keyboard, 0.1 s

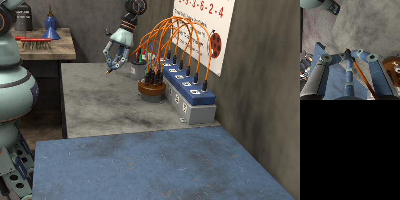R -118 389 1134, -30 92 -26, 87 38 31, 9, tips 0 -9 143, 13 4 145, -14 5 145. Base. Camera 552, 4 42 91, 100 -8 0

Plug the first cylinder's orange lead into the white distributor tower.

> d6 r3 w8 i1 e2 l3 x9
